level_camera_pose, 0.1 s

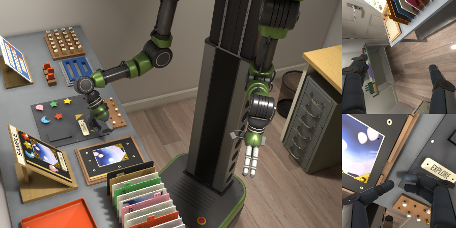R -197 1398 1375, 4 100 -2, -84 5 53, 17, tips 0 -18 129, 12 17 130, -12 17 131. L 351 1173 997, -16 65 -74, 13 76 64, 126, tips 0 75 145, 12 -74 147, -12 -74 147. Base. Camera 1434, 5 68 73, 100 -8 0
R451849594504600498416505553017t500500500i500500500m500500500 L588793499484565426513576564126t500500500i500500500m500500500 B500500500

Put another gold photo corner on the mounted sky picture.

R438849607504600496415506552017
